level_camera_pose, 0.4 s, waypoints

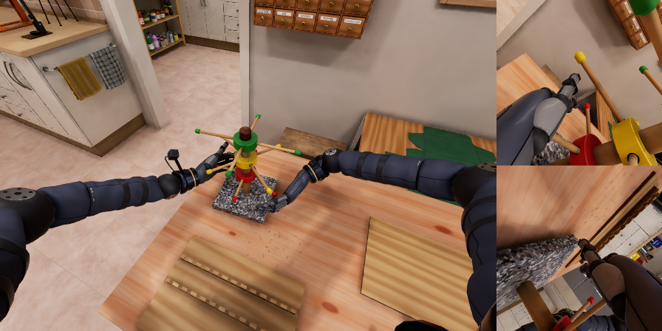R 50 538 406, -96 13 26, -17 48 -86, 0, tips 56 104 75, 21 106 124, 4 107 126, -13 107 121, -32 103 103. L -33 508 477, 100 4 -5, -4 -18 -98, 0, tips 56 -104 75, 21 -105 125, 4 -106 126, -12 -107 122, -32 -102 104. Base. Head -10 47. Camera 640, 0 73 68, 100 0 0
R512634352404513526483548414000t500500500i500500500m500500500r500500500l500500500 L492627369600504495496482402000t500500500i500500500m500500500r500500500l500500500 B500500500 E500500

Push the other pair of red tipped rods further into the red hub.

R513634351l500501499 L493627369599504487488483402000i500499499l500498500
